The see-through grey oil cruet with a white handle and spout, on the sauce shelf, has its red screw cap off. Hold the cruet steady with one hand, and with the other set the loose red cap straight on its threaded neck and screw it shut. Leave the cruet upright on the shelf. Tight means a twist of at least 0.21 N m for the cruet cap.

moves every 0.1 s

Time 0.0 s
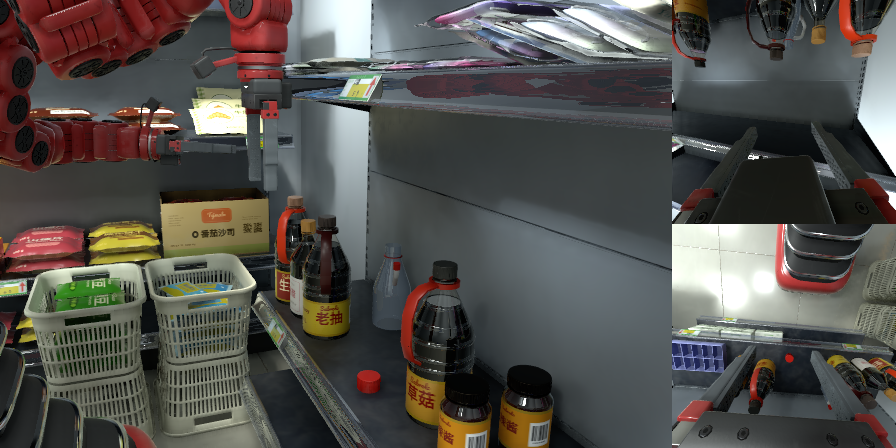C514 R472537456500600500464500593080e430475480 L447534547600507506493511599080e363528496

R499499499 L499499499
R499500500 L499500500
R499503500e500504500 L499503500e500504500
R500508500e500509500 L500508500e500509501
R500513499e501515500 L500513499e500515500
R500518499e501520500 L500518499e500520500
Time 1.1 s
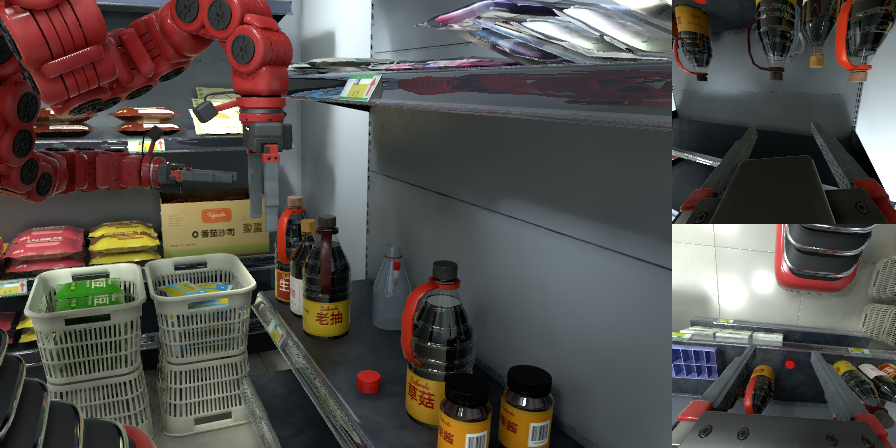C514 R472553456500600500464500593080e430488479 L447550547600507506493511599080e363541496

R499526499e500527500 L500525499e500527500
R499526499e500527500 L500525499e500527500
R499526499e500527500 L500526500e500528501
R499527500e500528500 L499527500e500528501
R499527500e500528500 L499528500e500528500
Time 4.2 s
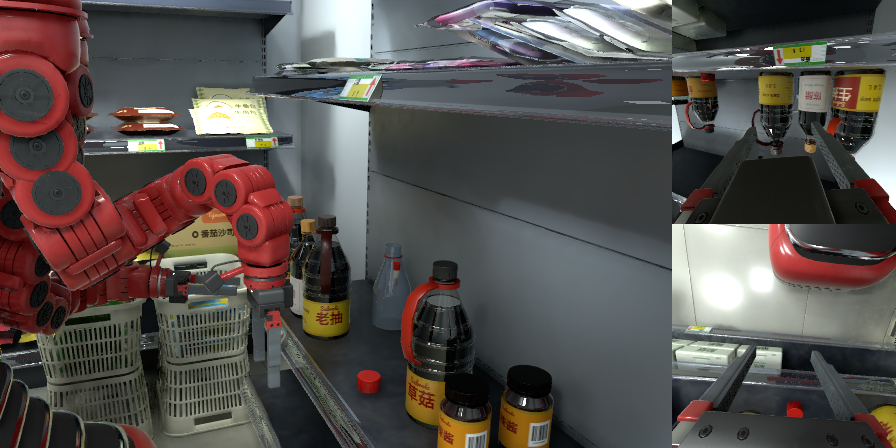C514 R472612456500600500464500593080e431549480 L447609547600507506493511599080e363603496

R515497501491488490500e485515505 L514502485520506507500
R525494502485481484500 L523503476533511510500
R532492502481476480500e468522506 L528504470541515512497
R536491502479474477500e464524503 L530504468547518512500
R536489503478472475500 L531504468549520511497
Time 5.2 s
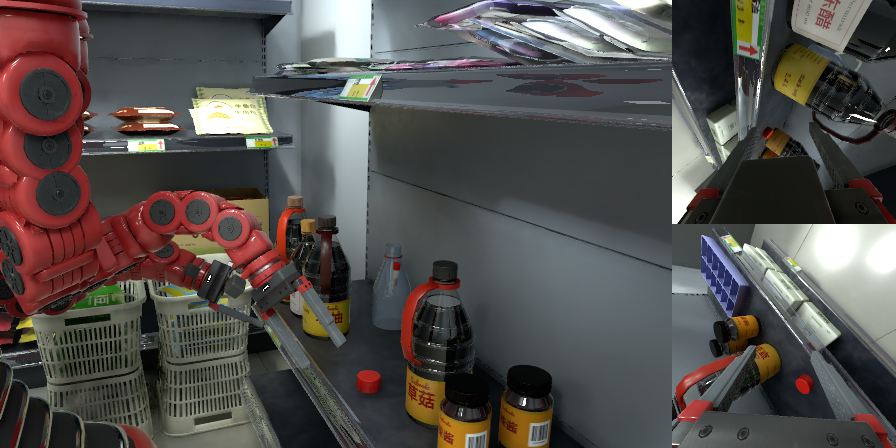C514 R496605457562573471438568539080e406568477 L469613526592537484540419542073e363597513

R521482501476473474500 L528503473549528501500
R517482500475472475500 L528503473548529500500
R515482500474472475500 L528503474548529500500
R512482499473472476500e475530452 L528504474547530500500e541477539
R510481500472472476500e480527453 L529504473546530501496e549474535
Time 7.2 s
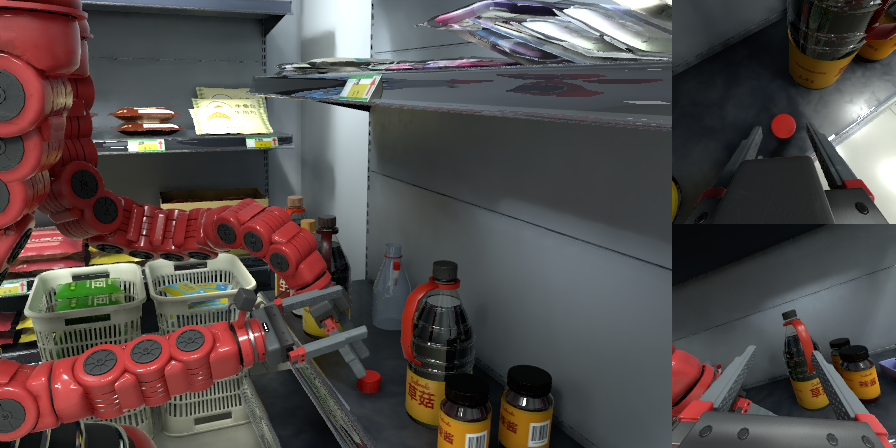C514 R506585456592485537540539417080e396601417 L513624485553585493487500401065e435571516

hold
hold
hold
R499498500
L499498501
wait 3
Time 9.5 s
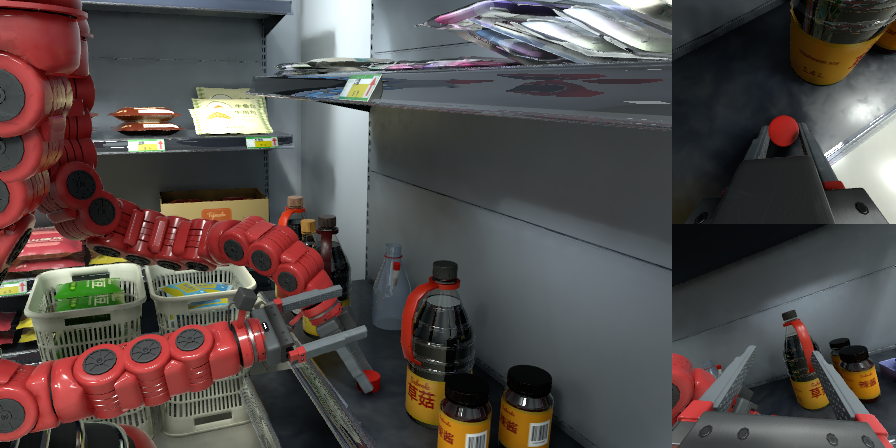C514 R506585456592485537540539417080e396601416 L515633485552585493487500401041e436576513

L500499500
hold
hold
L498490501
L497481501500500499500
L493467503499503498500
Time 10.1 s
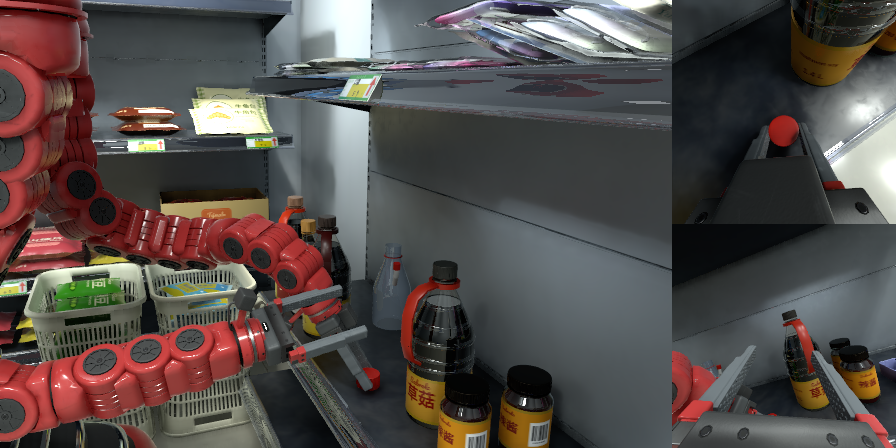C514 R506585456592485537540539417080e396601417 L515630485553585494487501401041e436575514

R500500502499499500500 L489457505498507496500
R504505512497495499500 L483449511498513493500e483485539
R508511524494490499500 L478444515497518491500e475485548
R514519540491484499500e539505483 L475441519497522489500e470484553
R518524552488480499500e554503479 L474439521497524488500e467482554
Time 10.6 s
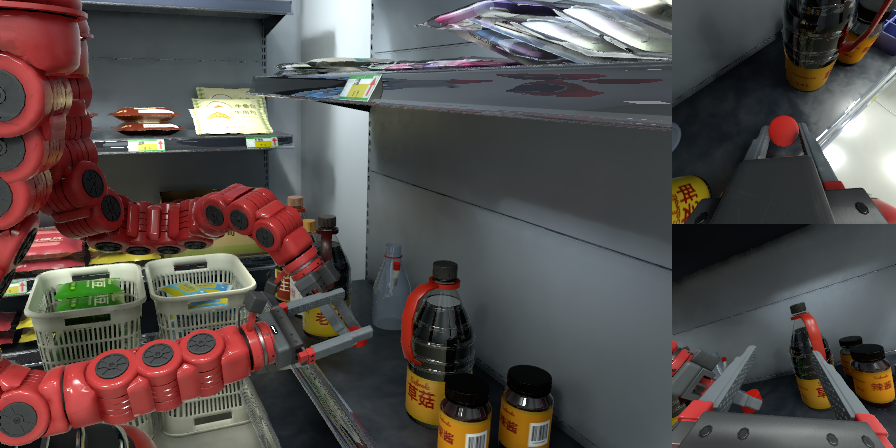C514 R508589462588486545547535419080e401603415 L508610490559579482471501404041e428568529

R520527560486477498500 L472440522497524488500e467483552
R520528562485477498500 L472440523497524487500e468485548
R519525564484477499500 L472441525496524488500e469485547
R518521566484477499500 L472441527496524487500e473489543
R518517566485478500500 L475447526496522489500e480493536
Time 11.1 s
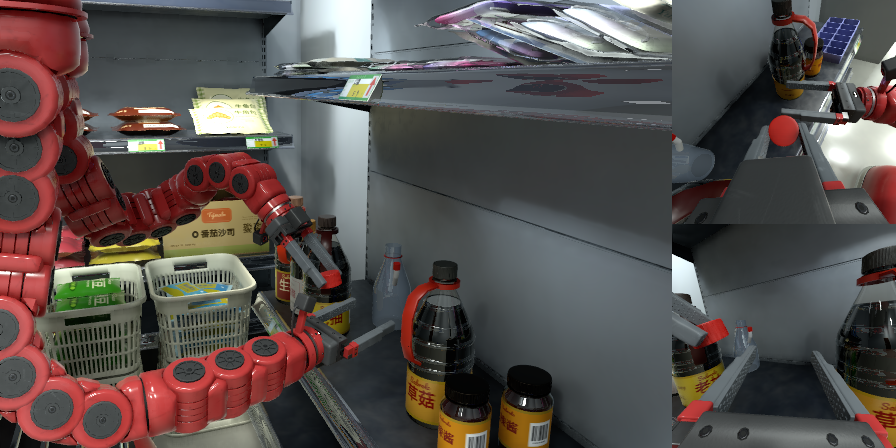C514 R517600488568495573573518434080e427603413 L496586500561568459441505419041e415561549

R516513567485478499500 L479456523497518490500
R514509568486479500500 L486472514498512494500
R513506568486480499500
R512503569486480499500 L498493501500503498500
R512501568486481499500
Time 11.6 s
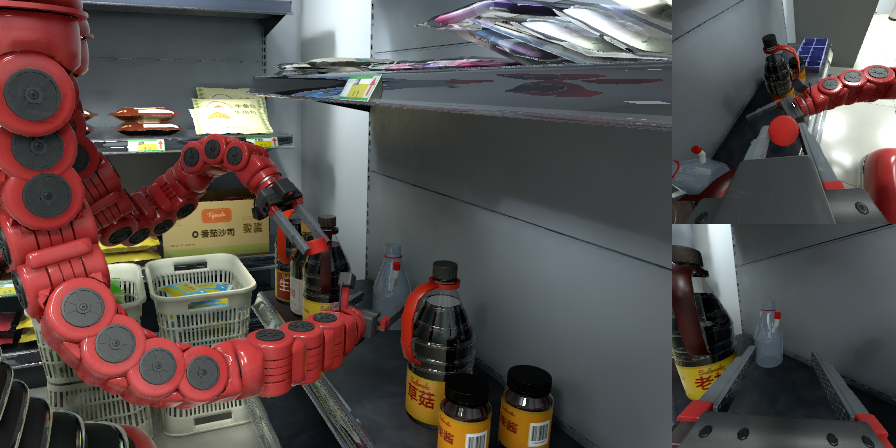C514 R523604517543508590590505456080e454595425 L491575506559561448429508430041e412561556

R509500561487483500500
R507500550489486500500
R504499532492491500500
R501499517
hold
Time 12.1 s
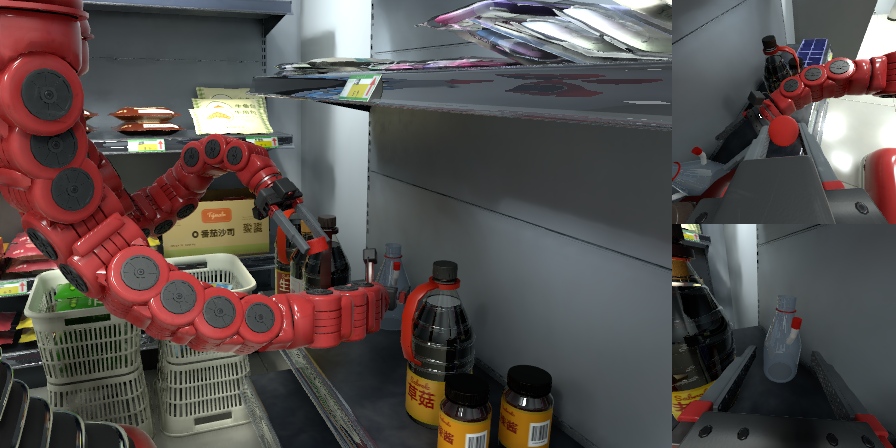C514 R526605536526519595597500474080e468585443 L491575506559561447429509430041e412561556

hold
hold
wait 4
L499499499
hold
hold
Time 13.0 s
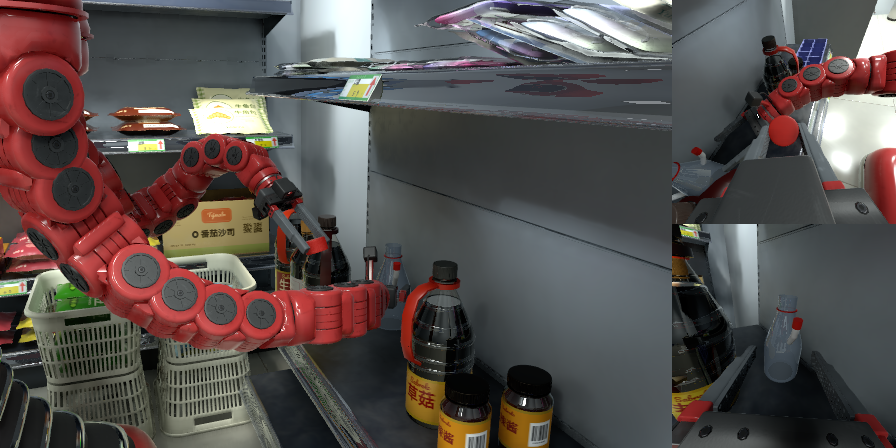C514 R526605536525521594597500474080e468585443 L491575506559561447429509430041e412561556

L500499499
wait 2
R502497509
R505495520
R509494534
R512495543
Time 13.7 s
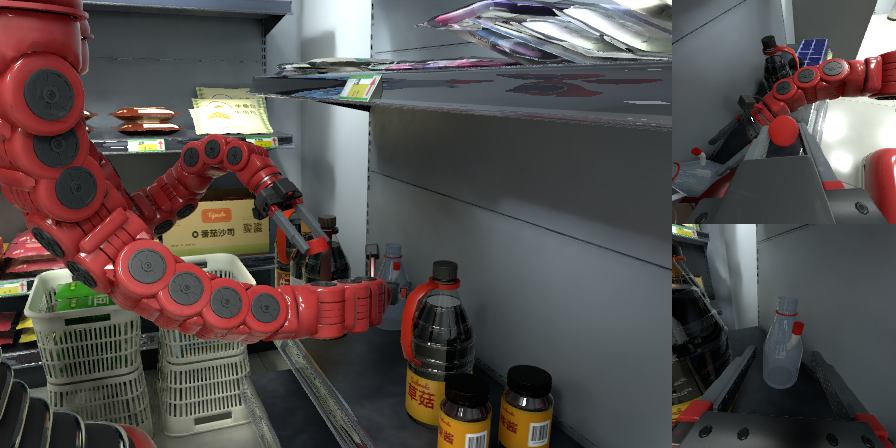C514 R528604541525520595597500474080e470583449 L491575506559561447429509430041e412561556

R511496547
R511498546
R508499537
R506498528
R503498516
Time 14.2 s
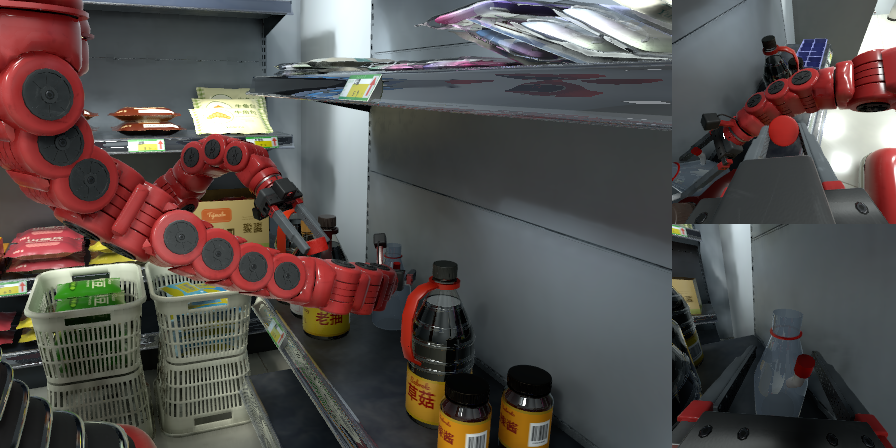C514 R533604558525520595597500474080e475575468 L491575506559561447429509430041e412561556

hold
hold
hold
hold
R500499499500500500460
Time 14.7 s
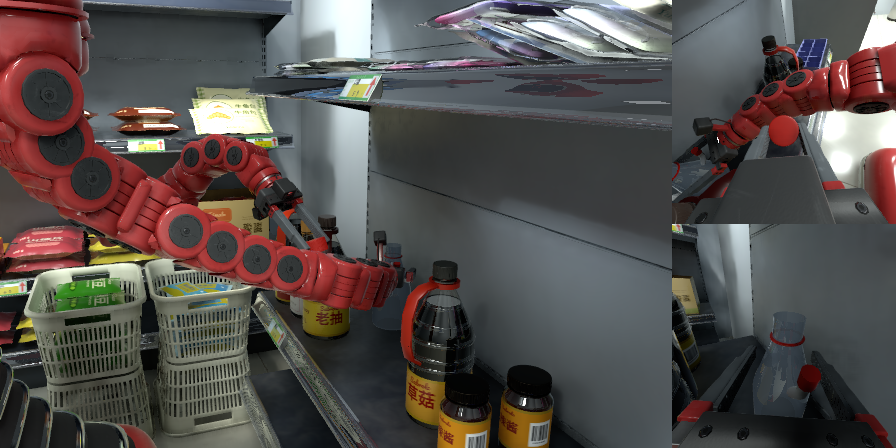C514 R533604560525520595597500474080e476573470 L491575506559561447429509430041e412561556

R500499499500500500460
R500499499500500500460
R499498499500500500460
R499498499500500500490
R499498499500500500490
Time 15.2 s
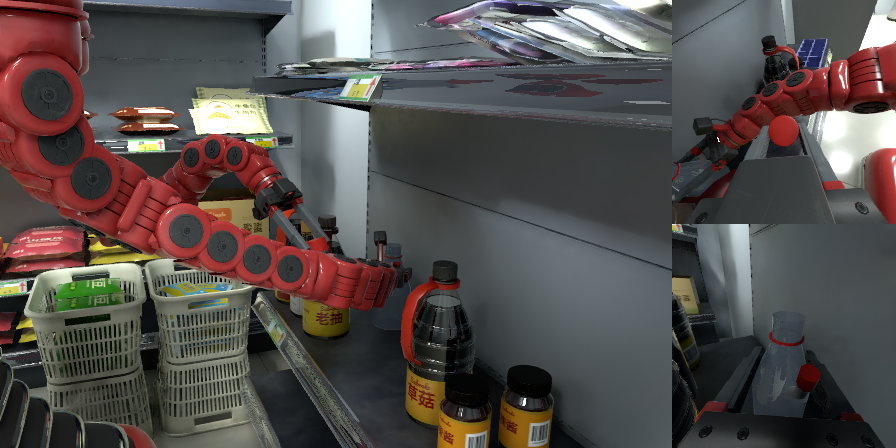C514 R533604560525521595597500474062e476573470 L491575506559561447429509430041e412561556

R500498499500500500490
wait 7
R499498499
hold
hold
R499498499
hold
hold
R498492497 L499499499
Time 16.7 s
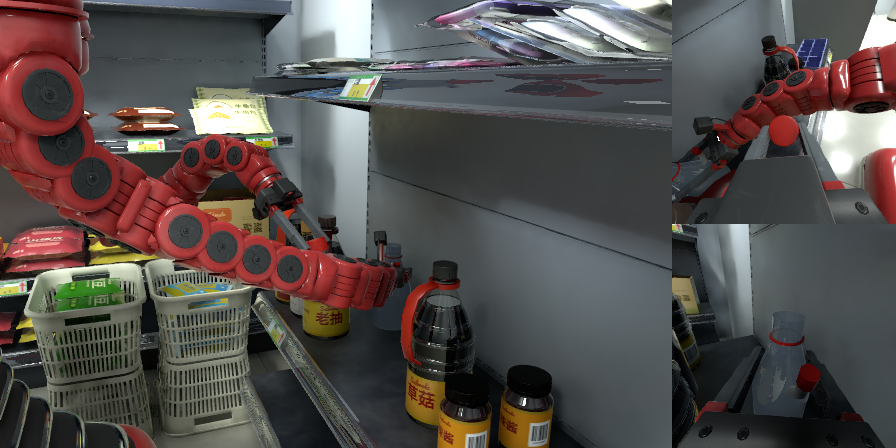C514 R533604560525521595597500474062e476573470 L491575506559561447429509430041e412561556

R497487491 L498499499
R494485476498498497500 L497499499501501499500
R489486461497496495500 L497499498501502498500
R485490448496494492500 L497499498501502497500
R481493443496493492500 L497499497501502497500
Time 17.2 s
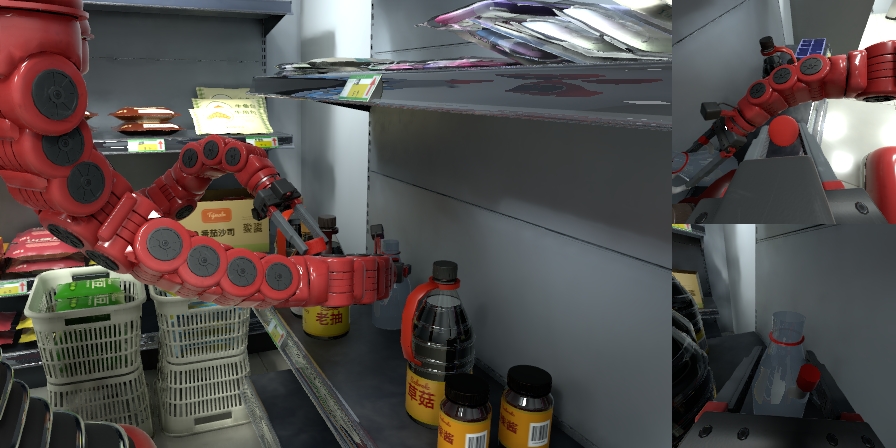C514 R530599549524524594597495476062e473576457 L490575505560560447428511432041e411561556

R480496442496492491500 L497499498501502497500
R478497441495491491500 L497498498
R476499442495491491500 L497498498501502498500
R472499444495491492500 L497499498501502498500
R469499446495491491500 L497499498501502497500
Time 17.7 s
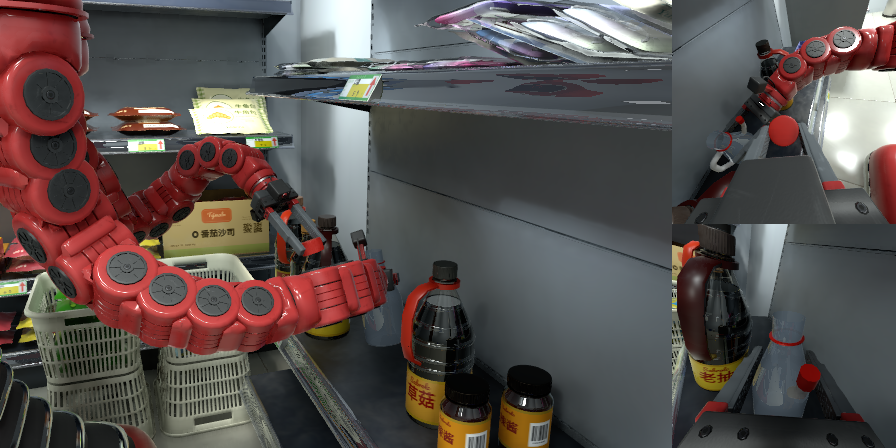C514 R520598526518529594597480488062e469578430 L489575505560559446427514434041e409562556

R465500448494491491500
R460500452494491490500e480499449 L497499499501501498500
R457500458494491490500e477499454 L498500499500501498500
R458501466495492492500e476504464 L500505498
R464501475496493493500e479505474 L503510497
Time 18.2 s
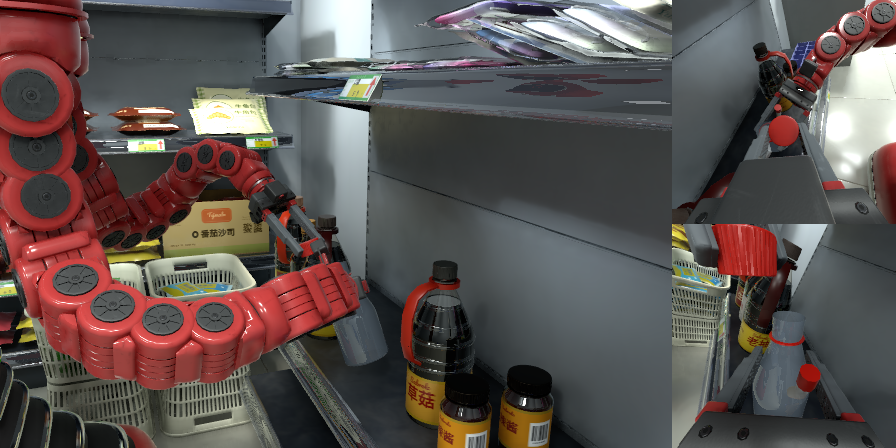C514 R503599507512537592594467501062e460576409 L488575504561557445426517435041e408564556

R477500485 L505513497
L504513497501500500500
L503509498
hold
L500500499
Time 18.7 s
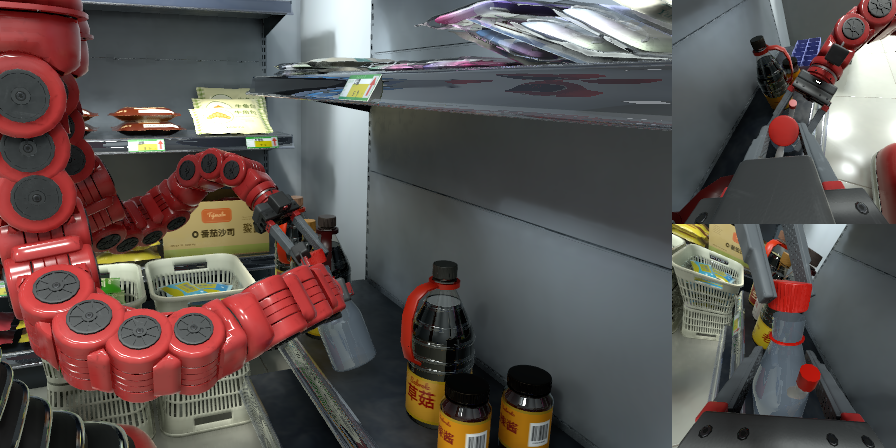C514 R498599504510538592593464505062e457577405 L490580503561557445426517435041e408567554

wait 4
R499499500
hold
R499500500
hold
hold
hold
L502501498
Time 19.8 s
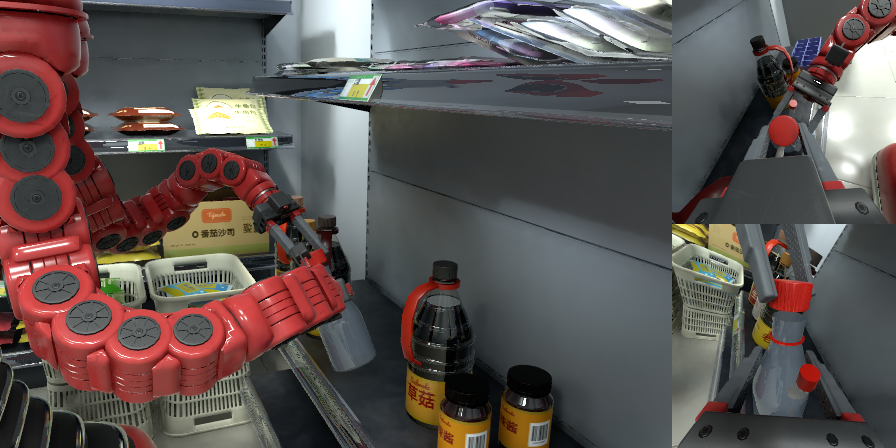C514 R498600504510538592593464505062e456578405 L490580503561557445426517435041e408566554

L503502497
L504504496
L503503498
L501502498
hold
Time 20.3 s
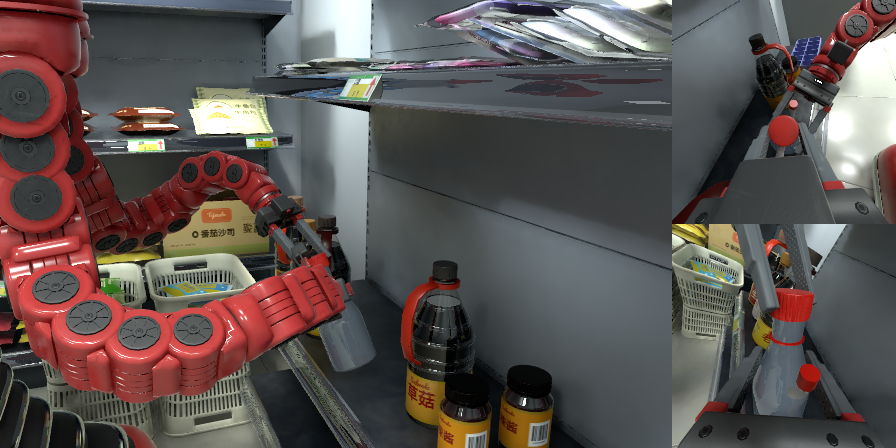C514 R498600504510538592593464505062e456578405 L492582502561557445426517435041e409567553

L500499499
hold
L501499500
L500499501
L499500501
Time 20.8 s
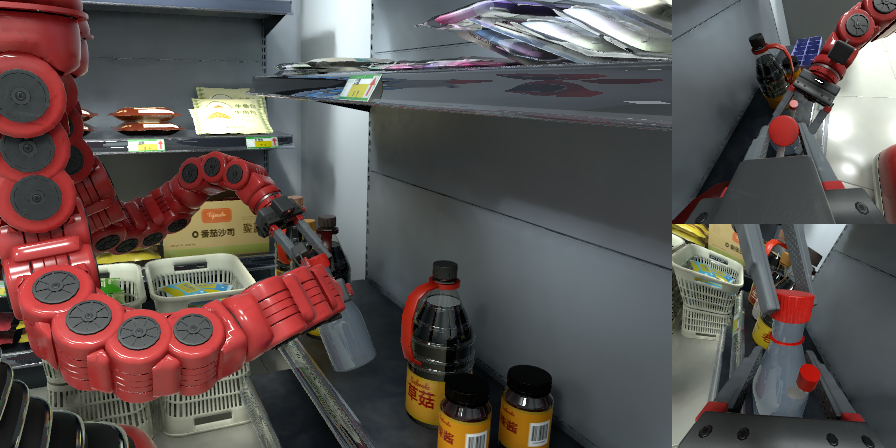C514 R498600503510538592593464505062e456578405 L492582502561557445426517435041e409567553

hold
L499501499
L501501499
hold
hold
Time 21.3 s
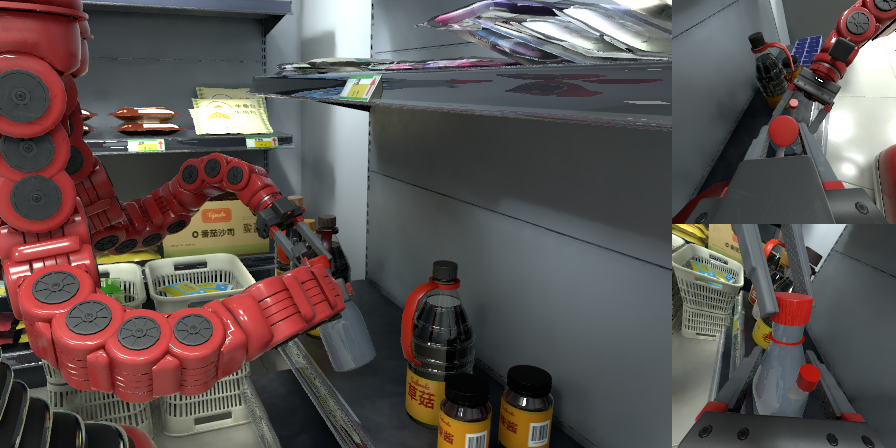C514 R498600503510538592593464505062e456578405 L492583502561557445426517435041e409568552

hold
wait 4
L501502499
L502505498
L503508498
L503509498500500500516
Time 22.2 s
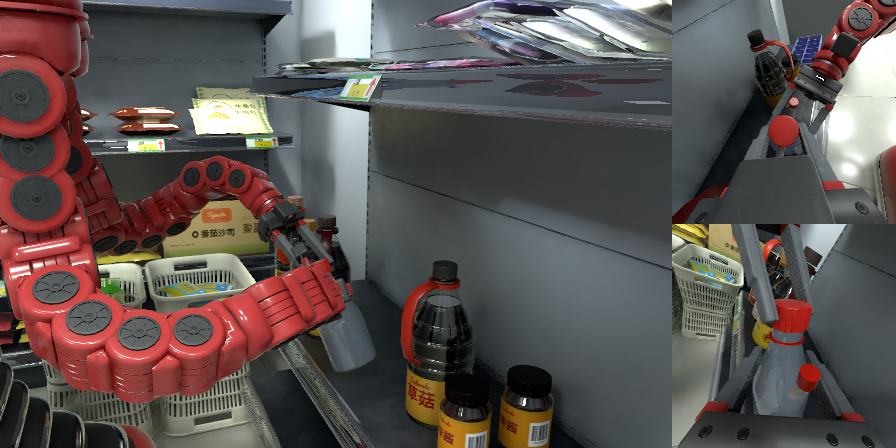C514 R498600503510538592593464505062e456578405 L493585501561557445426517435041e409569552

L502507499
hold
R499499500500499500500
hold
hold
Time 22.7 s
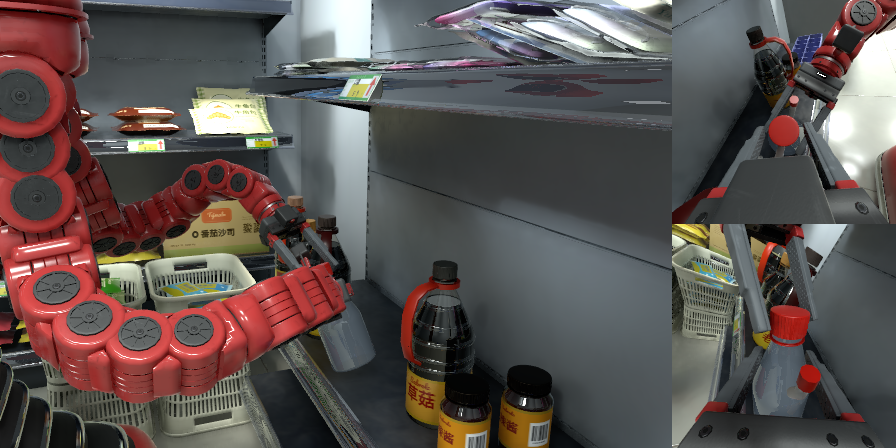C514 R498600504509538592593464506062e456578405 L493586501561557445426517435057e409570551

hold
hold
L499498499507498507500e513479503
L499498499514496514500
L499496499516488524500
L499496501513478530500e554447486
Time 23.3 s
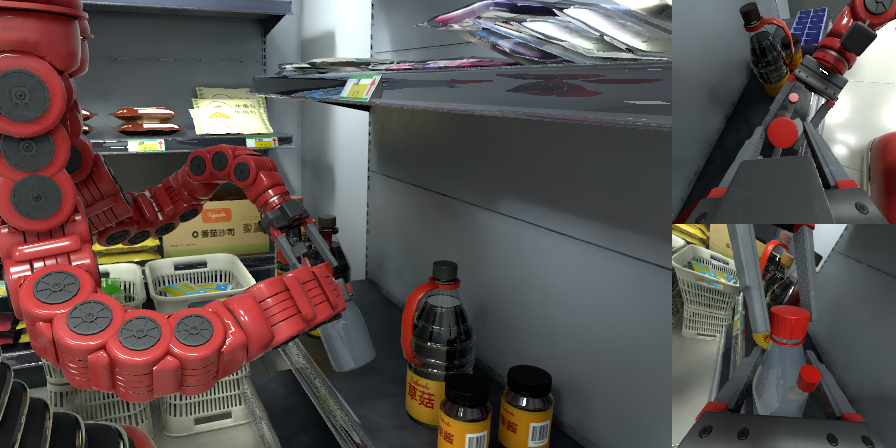C514 R498600504509538592593464506062e456578405 L493586501553573458428513432057e416561551

L499497502506465533500e551451479
L499497501499456532500e545458476
L500498501490448528500
Re500500500 L499499499483443523500e522485484
L499500500478439519500
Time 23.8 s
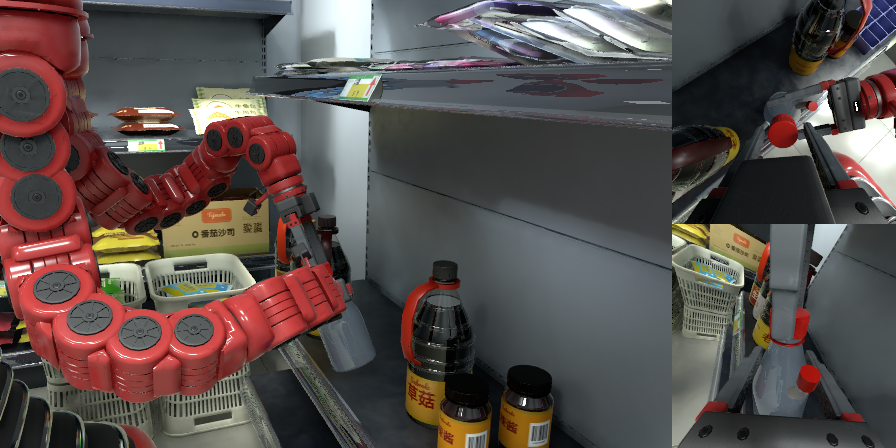C514 R498600504509538592593464506062e456578405 L493586501538590479486483402057e433546543

L500500500476438516500
L500500500475437514500e502500497
L500501500474437514500
L499500499474436513500e499500499
L499501499474436513500
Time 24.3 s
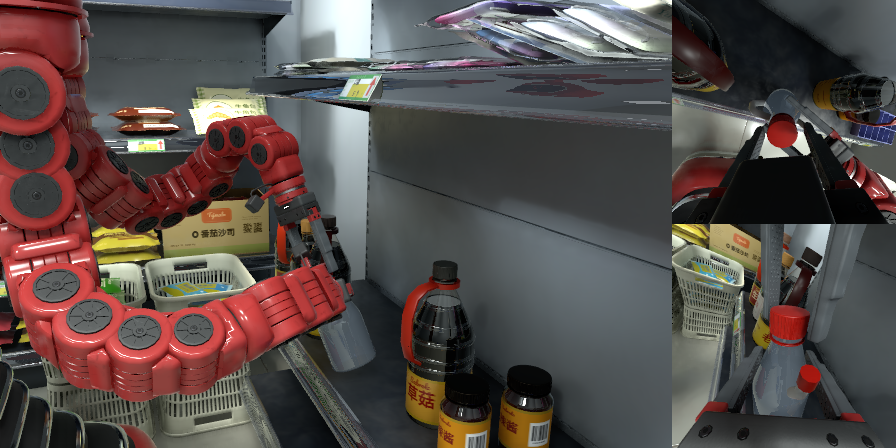C514 R498600504509538592593464506062e456578405 L493587501537591480571459442057e434546542

Re501500500 L500500500474436513500e500500500
L500500500474437513500
L500500500475441513500
L500500499478448511500
L500500500485464508500e500501500
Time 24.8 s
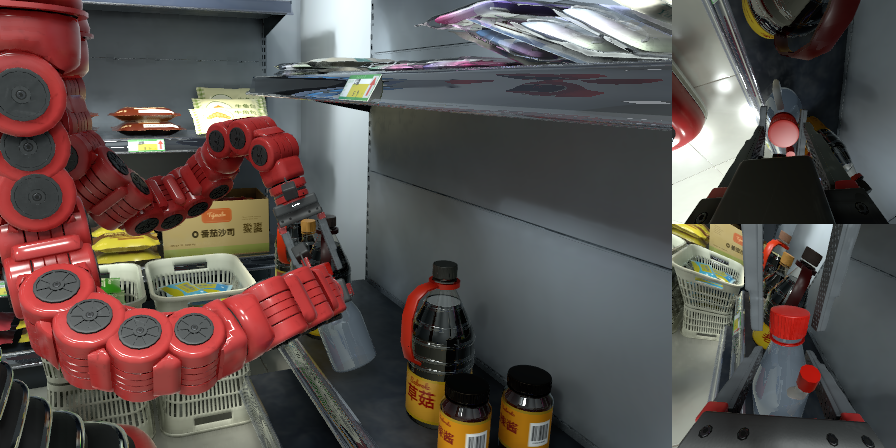C514 R498600503509538592593464506062e456578405 L493587501537591480590470530057e434547542

hold
hold
hold
hold
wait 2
L499499501500500500495
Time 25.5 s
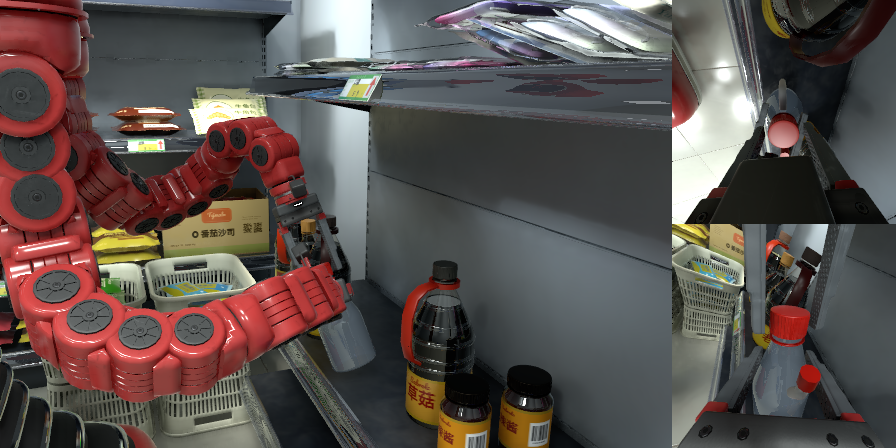C514 R498600504509538592593464506062e456578405 L494587501537591480588473540057e434546542

L498499501
hold
L499499501500500500495
hold
L499499500500500499495
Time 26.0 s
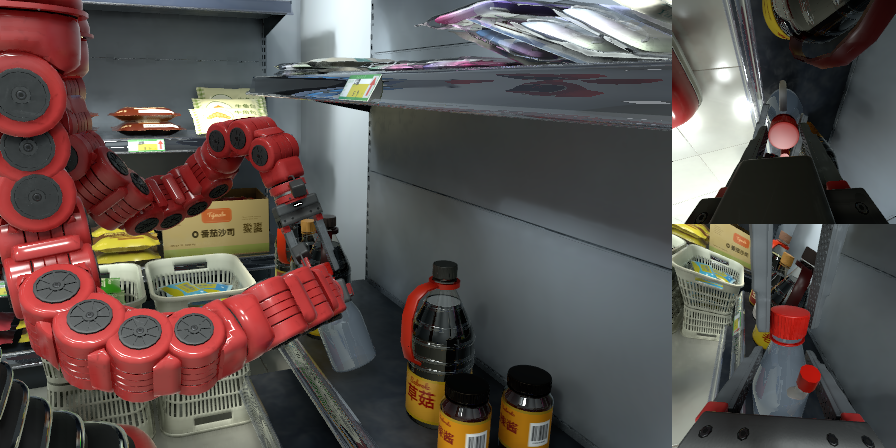C514 R498600504509538592593464506062e456578405 L493587502537591480588473540042e434546542

L499499500
L499499500500500500495
hold
hold
L500500500
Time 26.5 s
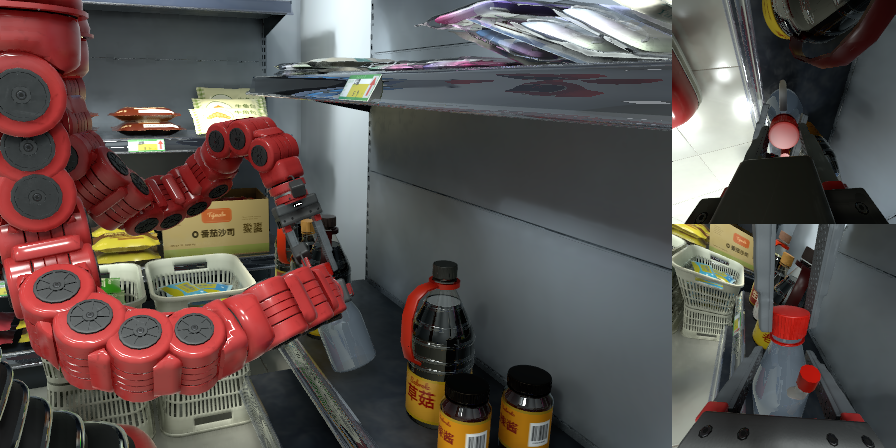C514 R498600504509538592593464506062e457578405 L493587502537591480588473540041e434547542

L500501500502503499500
L500502499509521495500
L500501500517541491500
L500501500524558488500
L500500500526564487500e500498500
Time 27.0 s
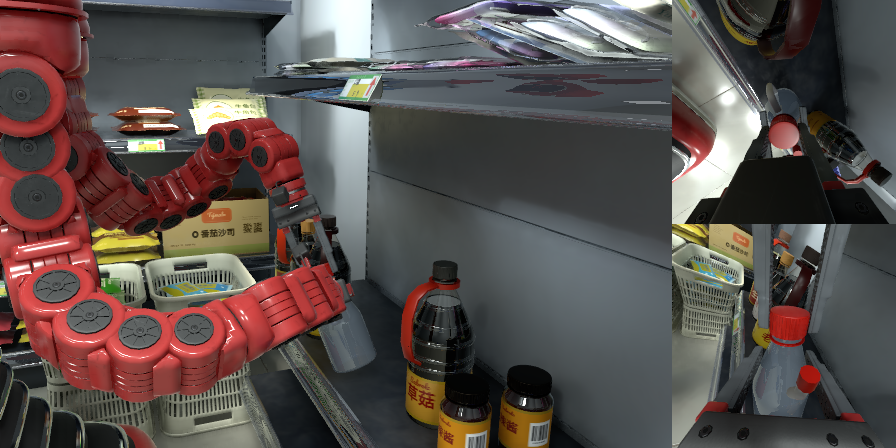C514 R498600504509538592593464506062e456578405 L493588502537591480592461492041e434547542

L500500500527565486500
L500500500527565485500
L500500500527566485500
L500500500527566485500
L500500500527566485500e499499500
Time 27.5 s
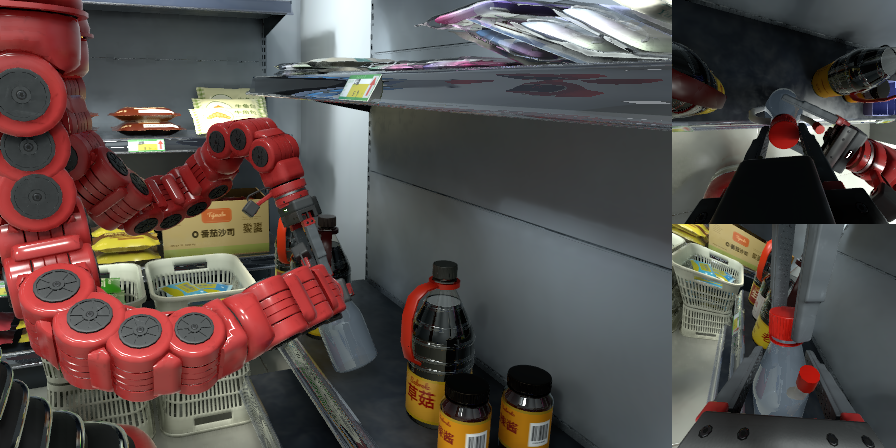C514 R498600504510538592593463506062e457577405 L493588502536591480534467412041e434547542

L500500499527565485500
L500500499527565485500
L500499499527565485500
L501499499527566485500
L501499499527566486500e499499501
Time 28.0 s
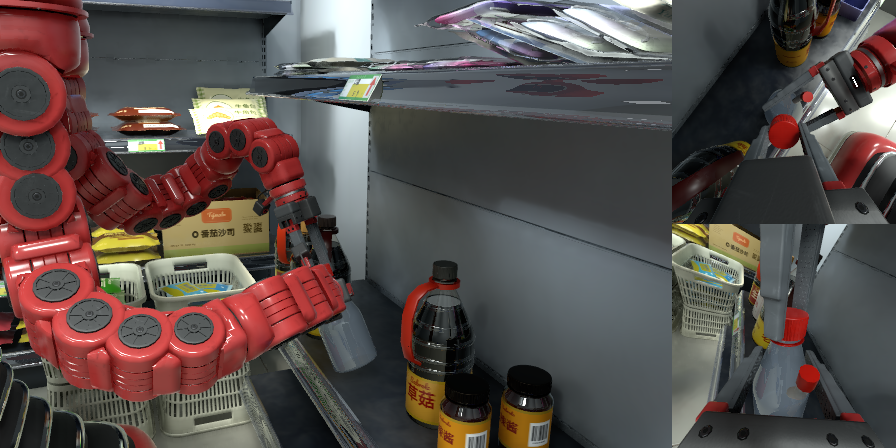C514 R498600503510538592593463505061e456577405 L493588502537591481442506418041e433546542

L500499499526565486500
L500499500526565486500
L500499500526565485500
Re500501501 L500499500526566485500e498500501
L500499499526566486500
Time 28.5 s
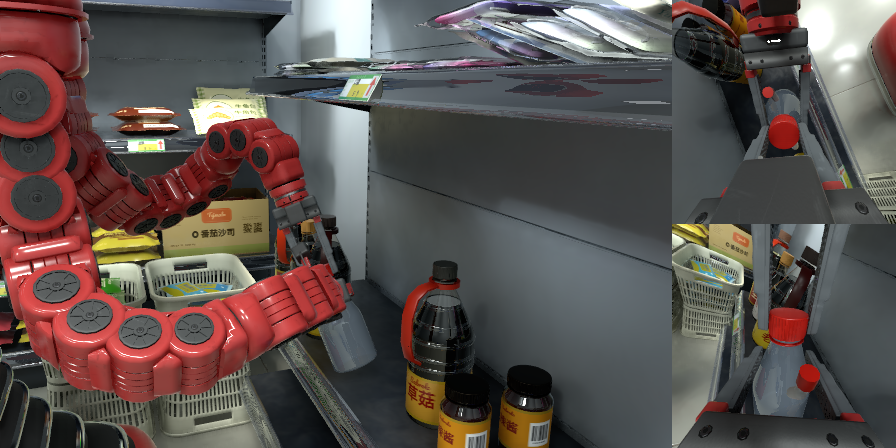C514 R498600503509538592593464506061e457577405 L493588502537591481408538506041e433546542

L500499499526565486500
L500499499526565486500
L500499500526565486500e499499502
L500499500526566486500
L499499499525563486500
